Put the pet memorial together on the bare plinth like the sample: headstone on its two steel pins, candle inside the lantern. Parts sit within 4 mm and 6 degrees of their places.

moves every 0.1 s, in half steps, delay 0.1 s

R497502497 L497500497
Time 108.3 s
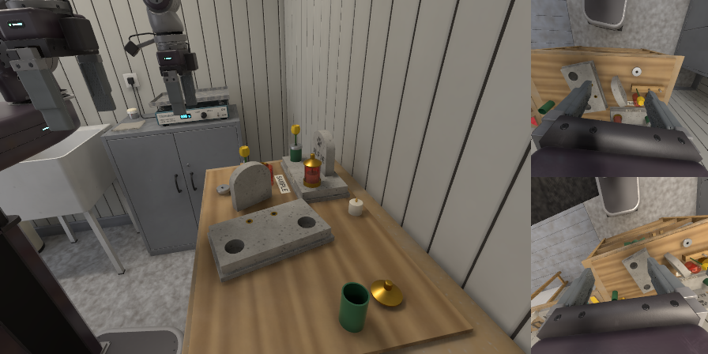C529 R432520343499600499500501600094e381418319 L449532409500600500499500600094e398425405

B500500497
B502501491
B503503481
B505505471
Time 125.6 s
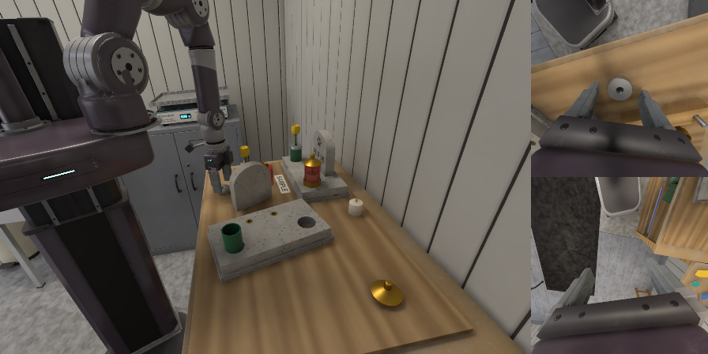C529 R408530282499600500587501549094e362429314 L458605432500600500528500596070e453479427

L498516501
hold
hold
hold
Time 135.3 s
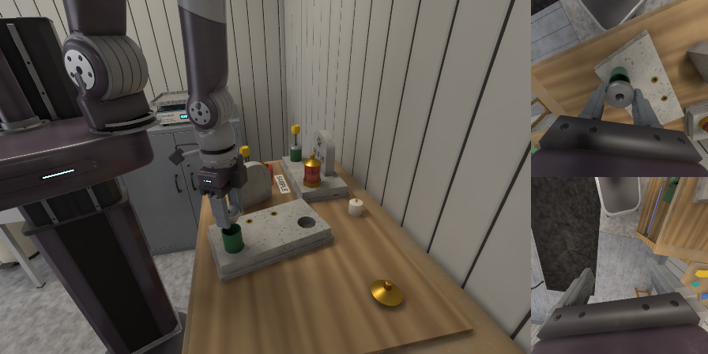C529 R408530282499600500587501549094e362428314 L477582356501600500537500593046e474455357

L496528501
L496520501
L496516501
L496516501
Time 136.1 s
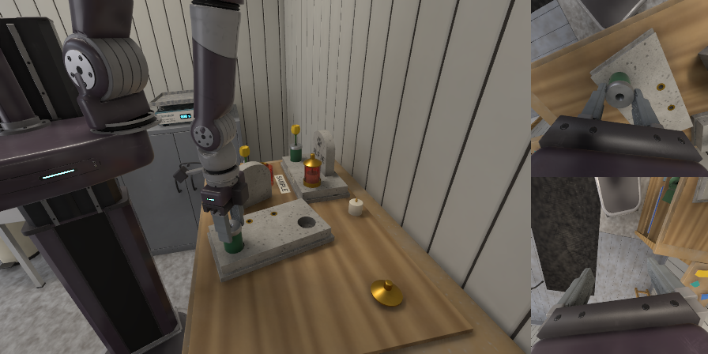C529 R408530282499600500587501549094e362428314 L477590356501600500537500593046e478462355

L496502501500500500515
hold
hold
hold
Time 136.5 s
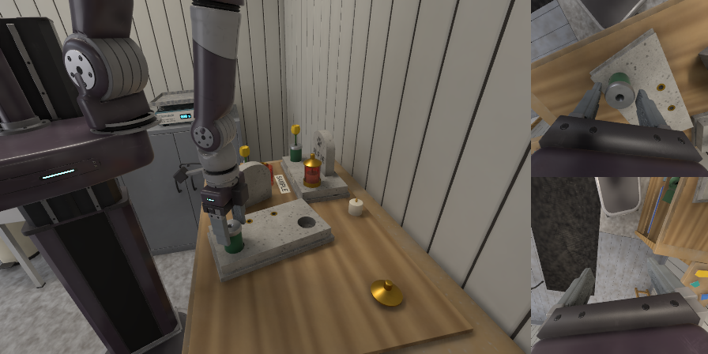C529 R408530282499600500587501549094e362428314 L477590356501600500537500593061e478463355

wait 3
L498482501
L497464503
L499442518
Re517508490 L497430539e477436545
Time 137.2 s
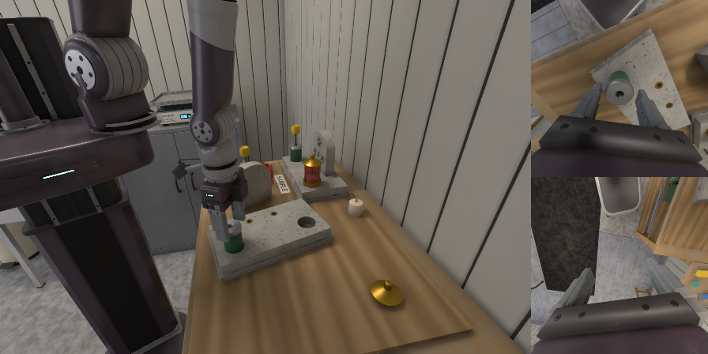C529 R408530282499600500587501549094e362428314 L477585357501600500538500593061e474455358

Re517510490 L500438566e487446567
L500456587
L501468598
L500472602
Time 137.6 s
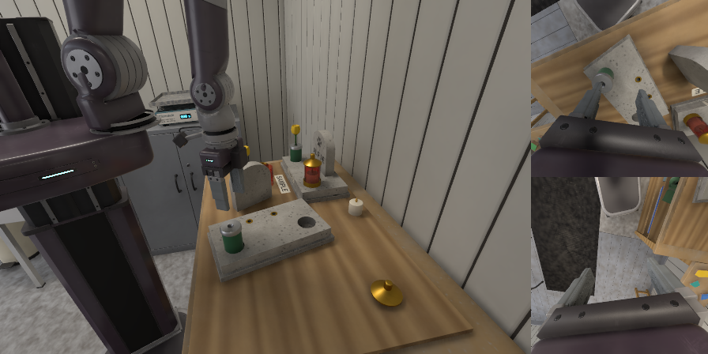C529 R408530282499600500587501549094e362429314 L478573371501600499538500593061e469445374

Re517508490 L500474604e504482582
L502474602
L505478587
L504484568
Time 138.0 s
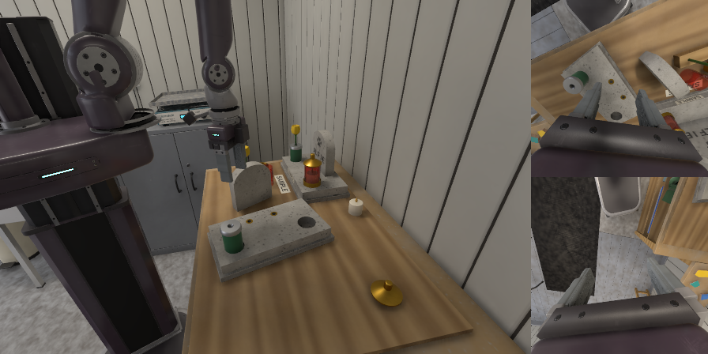C529 R408530282499600501587501549094e362429314 L478569389501600500538500593061e470442388

L503484557500500500500
L503486555500500500493
L505486570498500499500
L503486592
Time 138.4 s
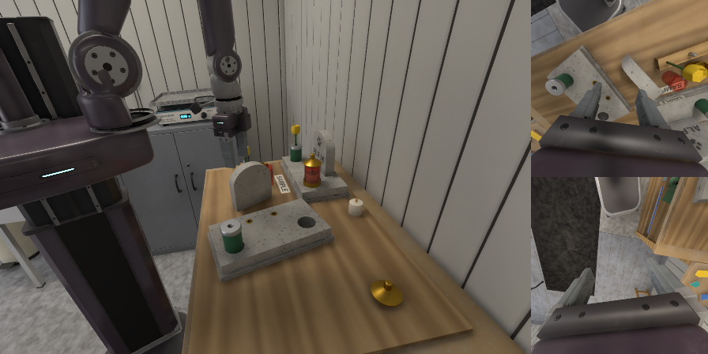C529 R408530282499600500587501549094e362429314 L478566401500600501538499593054e466440396

L501492606
L499502608
L498510601
L499516591
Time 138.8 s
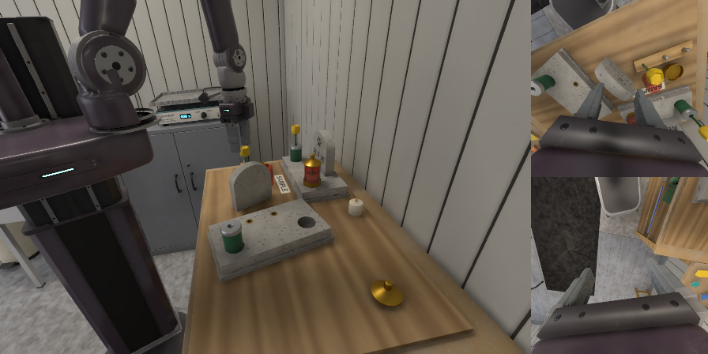C529 R408530282499600500587501549094e362429314 L479565421500600499538501593054e461441407

L497518570
L498516545
L497510524
hold
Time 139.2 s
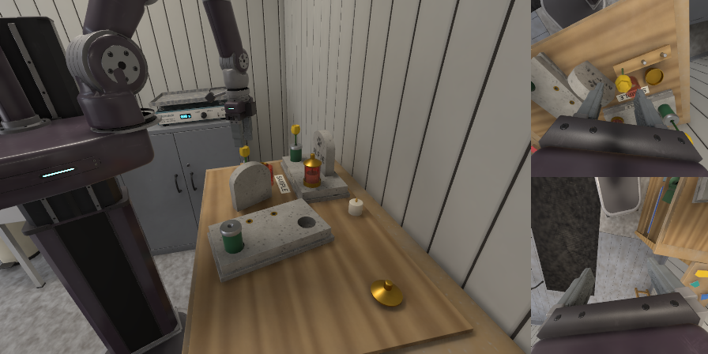C529 R408530282499600500587501549094e362429314 L479568436500600499538501593054e461446416

hold
hold
hold
hold
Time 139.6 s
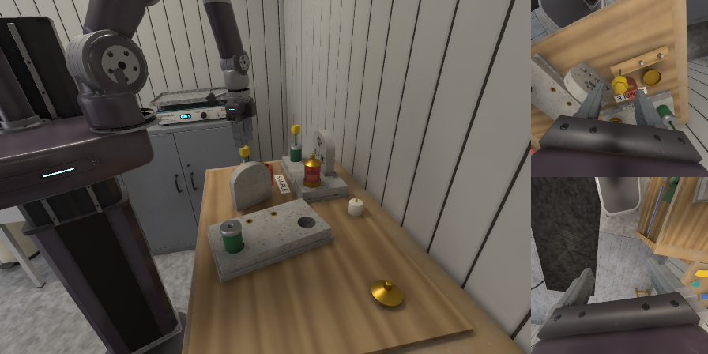C529 R408530282499600500587501549094e362429314 L479568437500600500538500593054e461446416

hold
hold
L498514501
L497528503
L497544503
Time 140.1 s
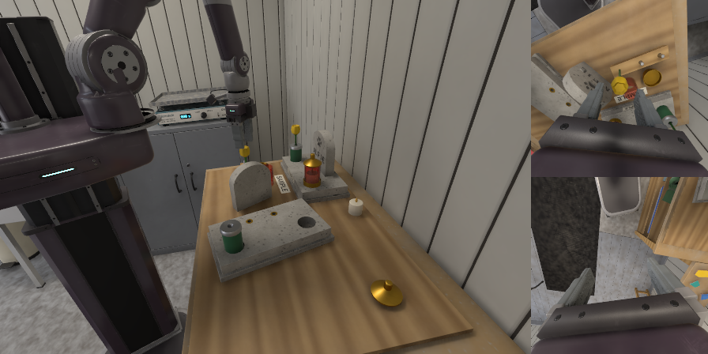C529 R408530282499600500587501549094e362429314 L480570437500600500538500593054e461447417

L498552501
L496544499
L496528501
hold
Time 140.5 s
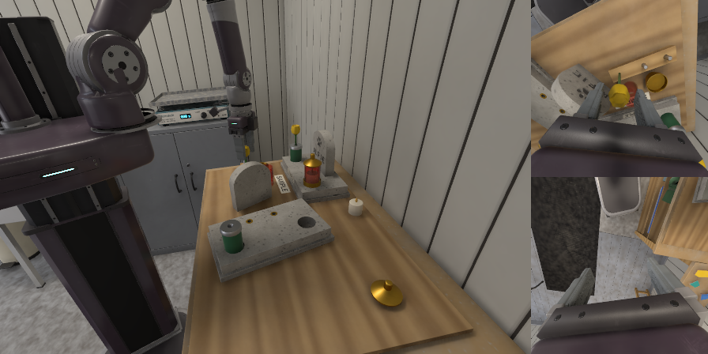C529 R408530282499600500587501549094e362429314 L480580437500600500537500593054e465455422

hold
L496500501
L496502501500500500497
hold
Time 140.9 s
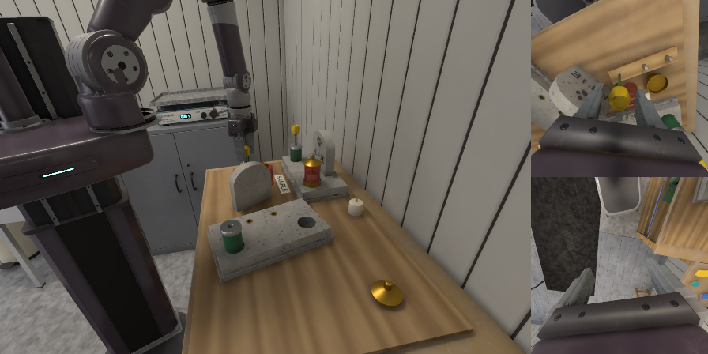C529 R408530282499600500587501549094e362429314 L479580437500600500537500593054e465455422

L498500501500500500497
hold
L496500501500500500497
hold
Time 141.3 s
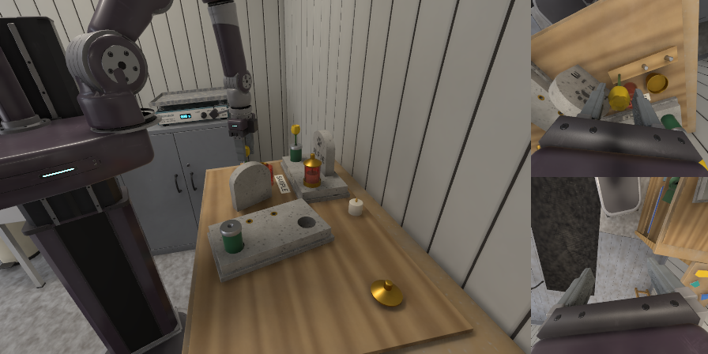C529 R408530282499600500587501549094e362429314 L480580437499600500538500593045e466455422

L496500501498500499497
hold
L498500501501500498497
hold
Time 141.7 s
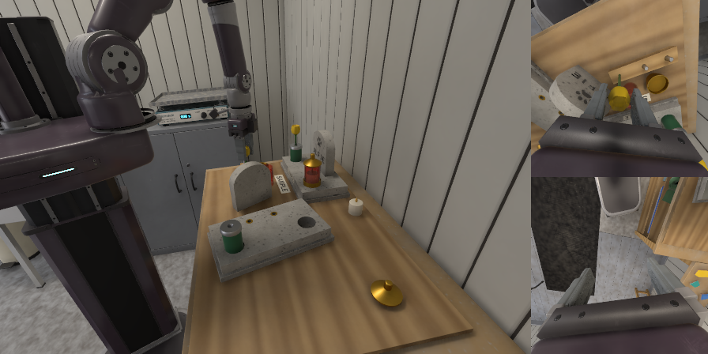C529 R408530282499600500587501549094e362429314 L479580437499600500538500593039e466455422

L496500499500500500497
hold
L496500501498502499497
hold
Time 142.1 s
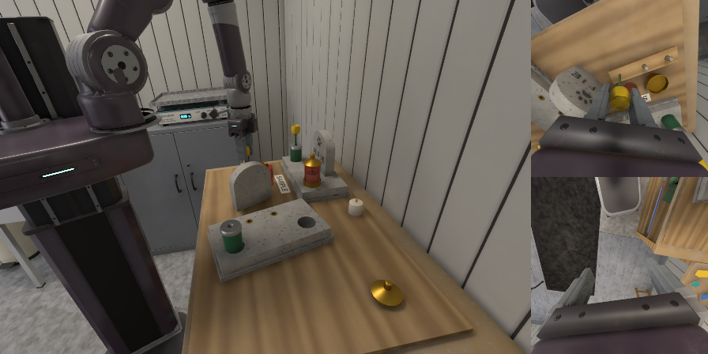C529 R408530282499600500587501549094e362429314 L479580437499600500538500593033e466455422

L498500501500500500497
L498500501
hold
L496500501501500498497
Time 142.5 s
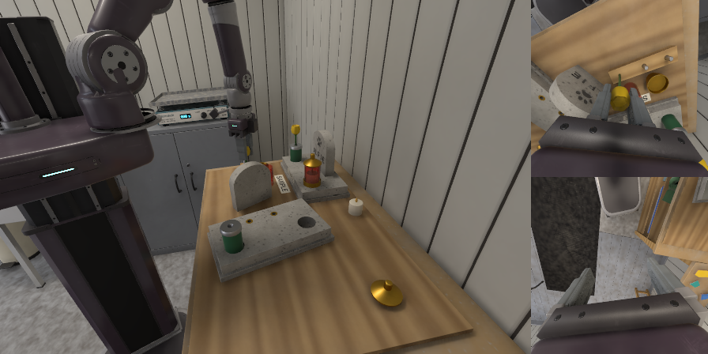C529 R408530282499600500587501549094e362429314 L480580437499600500538500593031e466455422

hold
hold
L498500501498500499497
hold
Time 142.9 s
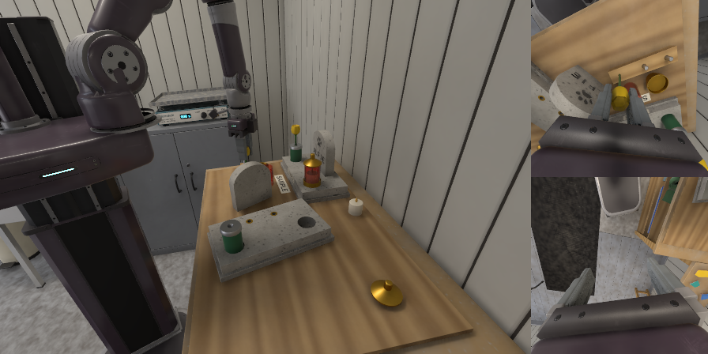C529 R408530282499600500587501549094e362429314 L479580437500600500538500593029e466455422

hold
L496482501
L496460501500500500497
L496428499
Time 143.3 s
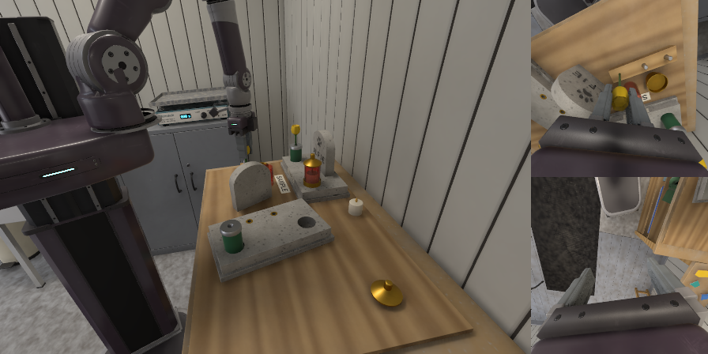C529 R408530282499600500587501549094e362429314 L480576437500600500538500593027e464452420

L496404493
L496394478
L496392463
L495396453
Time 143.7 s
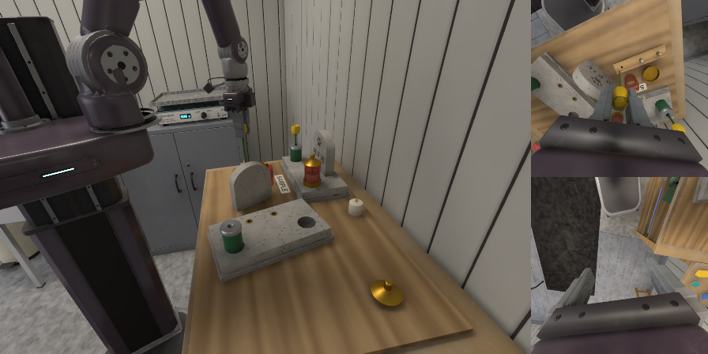C529 R408530282499600500587501549094e362429314 L479555432500600501538499593027e455437406

L495400445
L495414430
L495432415
L492462402498500499500
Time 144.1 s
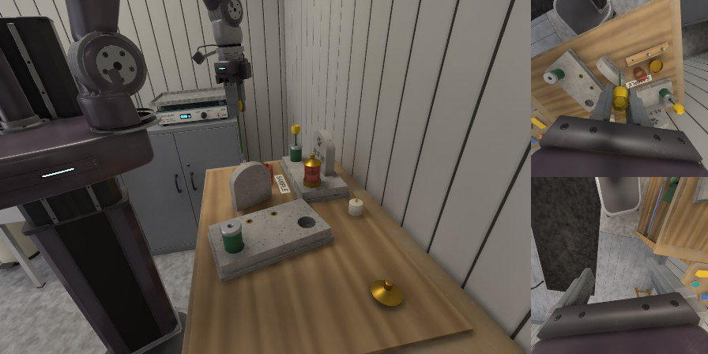C529 R408530282499600500587501549094e362429314 L479539420500600501538499593027e446428392

L492490390e474496445
Re519504491 L493508386e485506458
L493516386e496506470
L493520386e510502478
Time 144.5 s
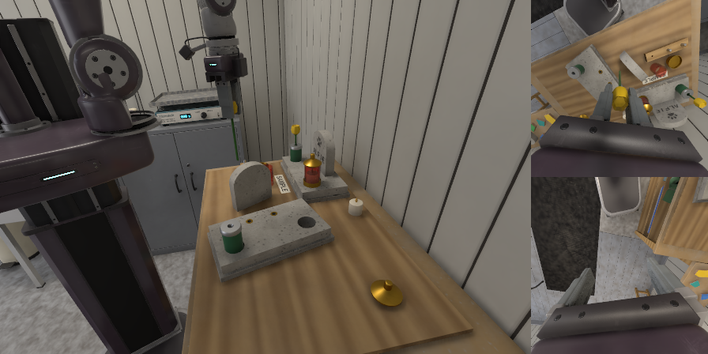C529 R408530282499600500587501549094e362429314 L479537395500600502538499593027e435426377

L491526385e524506482
Re517504492 L490530387e530514481
L490534389e544516477
Re517504490 L492534396e554518470
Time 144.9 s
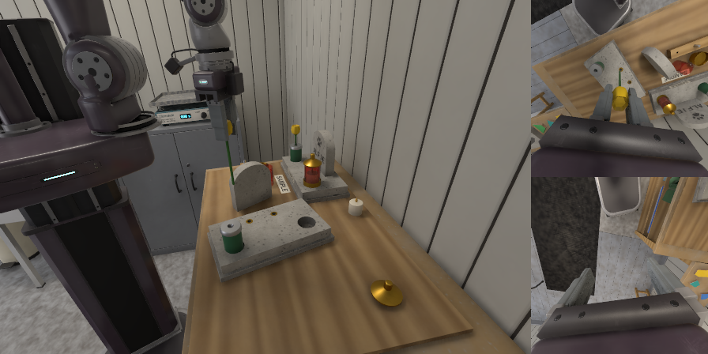C529 R408530282499600500587501549094e362429314 L478543372500600502538499593027e437427373

L493534407
L494526434
L494516457
L495508480
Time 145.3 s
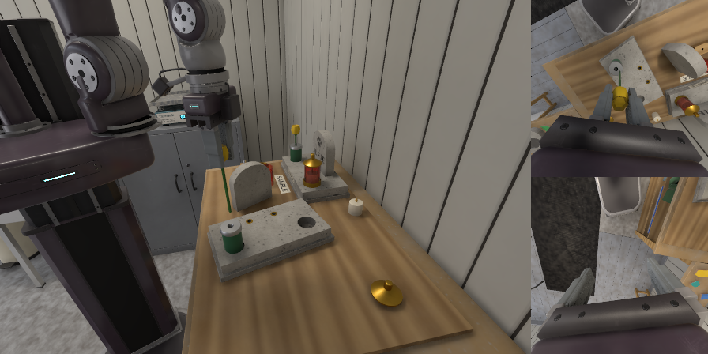C529 R408530282499600500587501549094e362429314 L477549357500600501538499593027e443429368

L496502493
L496500499
hold
hold
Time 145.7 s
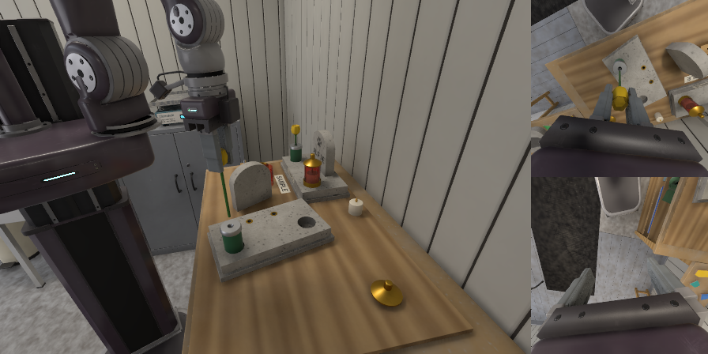C529 R408530282499600500587501549094e362428314 L477549356500600500538500593027e444430367

hold
L496500499
hold
hold
L496498501
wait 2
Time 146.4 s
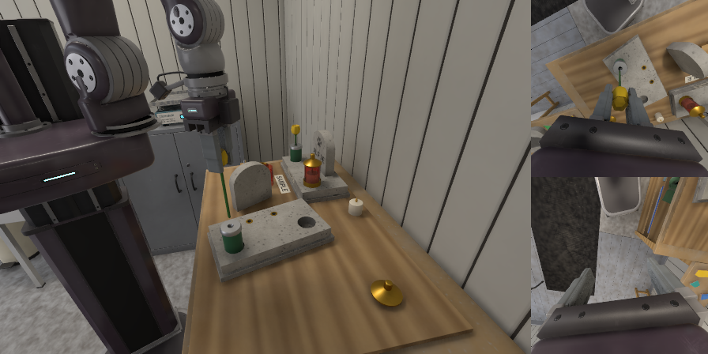C529 R408530282499600500587501549094e362429314 L477549356500600500538500593027e444430367

hold
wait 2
L496512501
L495524503
L495526503
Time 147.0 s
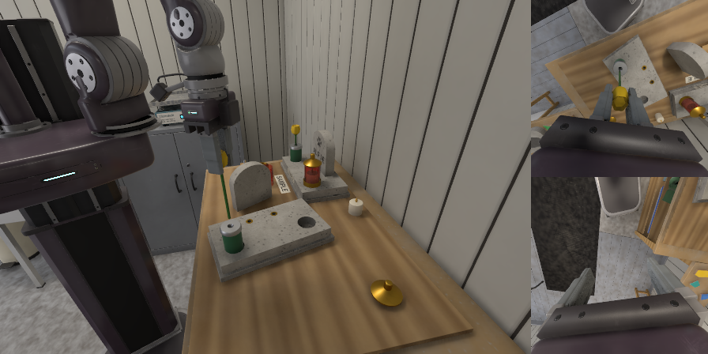C529 R408530282499600500587501549094e362429314 L477551356500600500538500593027e447431366

L495518503
L496514501
L496516501
L496530501
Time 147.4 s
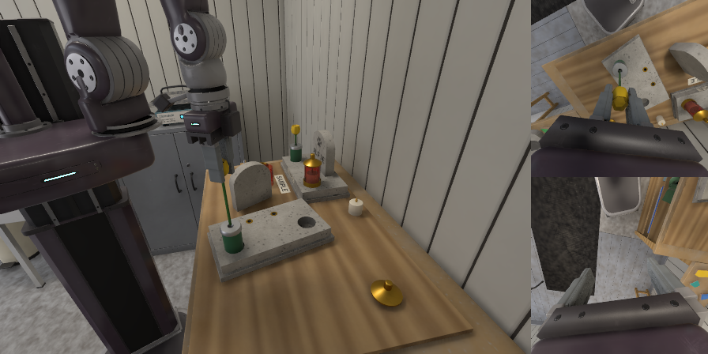C529 R408530282499600500587501549094e362428314 L477555356500600500538500593027e451432365

L496544501
L498560501
Re517504490 L498568501e574560475
Re517502490 L496562501e560560479
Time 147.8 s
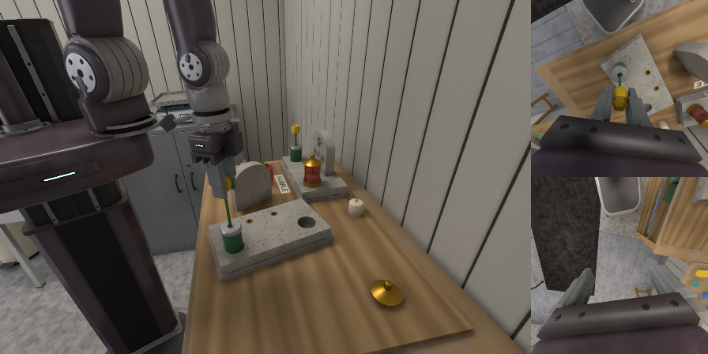C529 R408530282499600500587501549094e362428314 L477567356500600500538500593027e463441361

Re517502490 L494548500e544550485
Re520502489 L493530502e527536491
Re520502489 L495516503e515524498
L498506501e511514497
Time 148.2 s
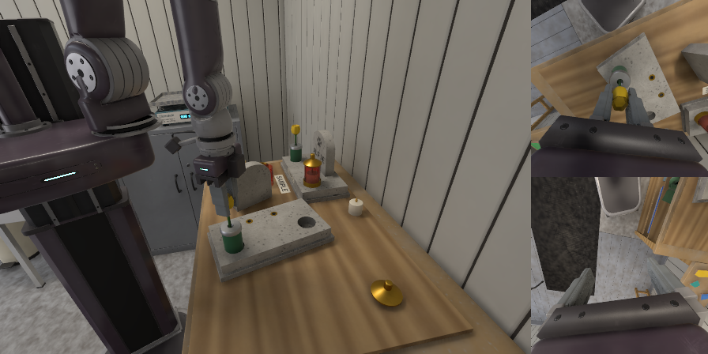C529 R408530282499600500587501549094e362428314 L477575356500600500538500593027e467447359

Le511510497
hold
hold
L496498501500500500521
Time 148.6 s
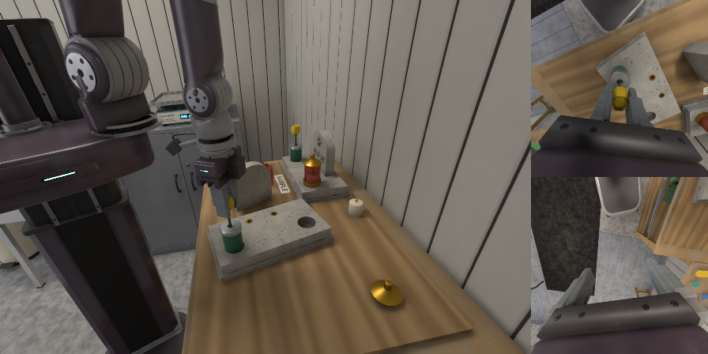C529 R408530282499600500587501549094e362428314 L477575356500600500538500593027e466448359

hold
hold
hold
hold
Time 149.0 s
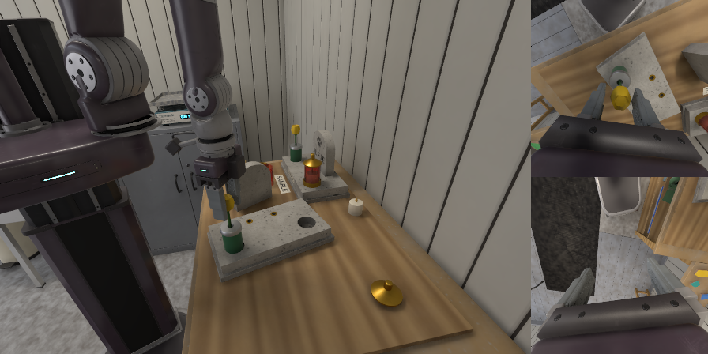C529 R408530282499600500587501549094e362428314 L477575356500600500538500593048e466448359

hold
hold
hold
L498482501
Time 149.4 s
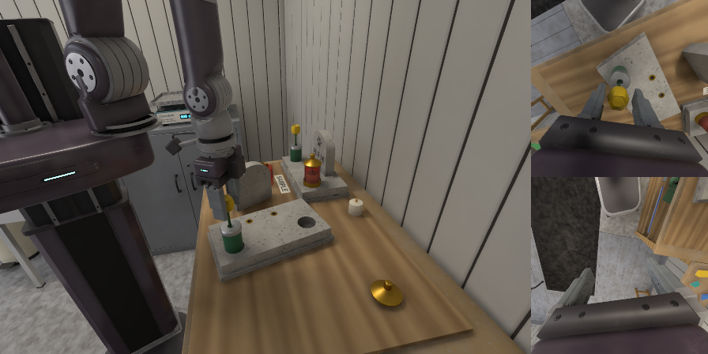C529 R408530282499600500587501549094e362428314 L477575356500600500538500593048e466448359

L498462501
L497432510
L499416525
L505430557
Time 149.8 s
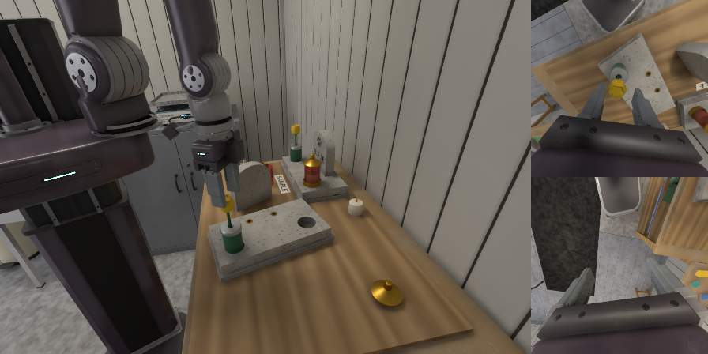C529 R408530282499600500587501549094e362428314 L477562358500600500538500593048e455437365

L508464590
L511490609
L514504614
L514510618
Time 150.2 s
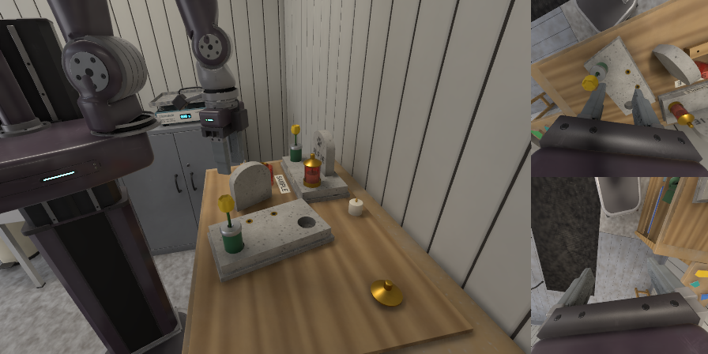C529 R408530282499600500587501549094e362428314 L480558378500600499538501593048e453435376

L511512617
L511514617
L509516615
L511518617
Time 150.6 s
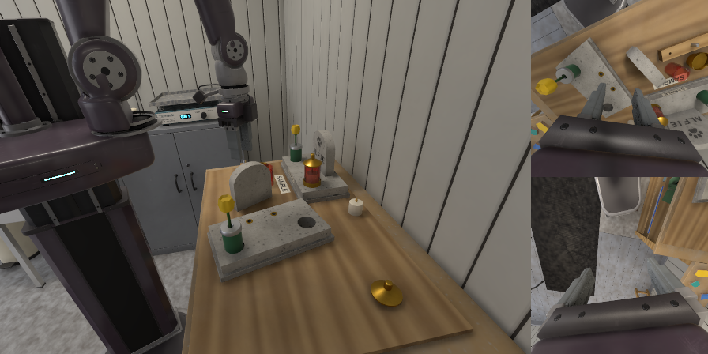C529 R408530282499600500587500549094e362428314 L483561402500600499538501593048e457439390

L511520615
L511522615
L512526613502500499500
L510534611
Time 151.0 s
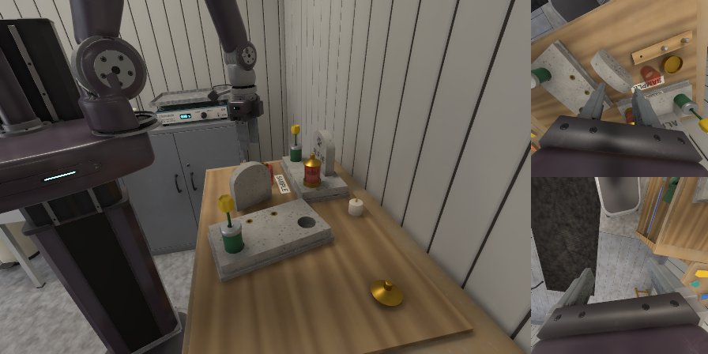C529 R408530282499600500587501549094e362428314 L486565425500600499538501593048e460445404

L509544607
L509556602
L508564596
L507568591
